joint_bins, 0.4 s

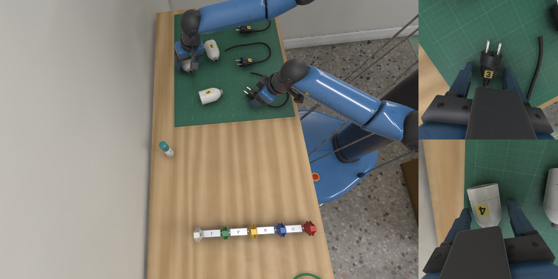R joints 2 34 48 -8 -68 74, 672 -262 24, 23 -13 -96, -94 -29 -18, 72. L joints -41 2 92 0 -71 0, 421 -79 16, 29 -25 -92, -65 -76 0, 58. Torso joints 743. Base. Camera 572 339 752, 5 -35 -93, -99 9 -9

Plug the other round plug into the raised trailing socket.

128 129 126 128 129 128 33 128 128 128 128 128 128 49 128 128 128 128
